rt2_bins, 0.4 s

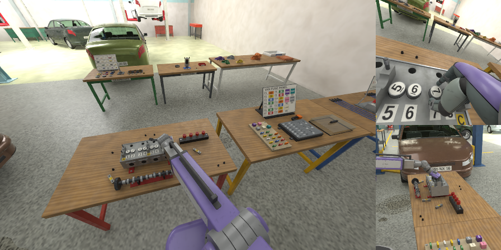R 702 184 132, 11 24 -96, 92 -40 0, 17, tips 15 21 122, 15 73 123, 7 33 71, -8 29 66, -17 30 58. Base. Camera 38 151 905, 72 -18 -66, -25 -97 0

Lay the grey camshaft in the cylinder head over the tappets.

0 124 133 164 126 129 130 193 128 130 128 128 127 128 127 129 134 127 130 135 128 129 135 128 128 128
